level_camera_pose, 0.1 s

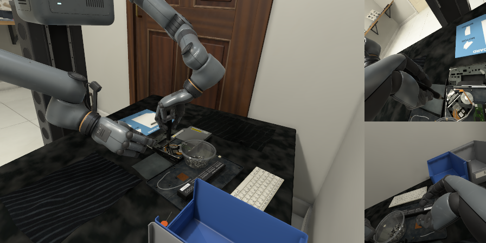R -74 318 517, 72 50 48, 55 0 -83, 8, tips 17 29 123, 25 64 125, 6 44 75, -13 40 67. L -19 334 652, -3 100 -6, 100 3 2, 7, tips 16 -34 123, 24 -57 124, 6 -59 124, -14 -43 56. Base. Camera 960, 3 44 90, 100 -7 0
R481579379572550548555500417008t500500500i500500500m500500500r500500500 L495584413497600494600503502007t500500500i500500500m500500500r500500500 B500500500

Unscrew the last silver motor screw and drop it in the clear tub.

R481579379572549548555500417008t499500500 L495584414497600494595501469000t505465483i499518492m500520488
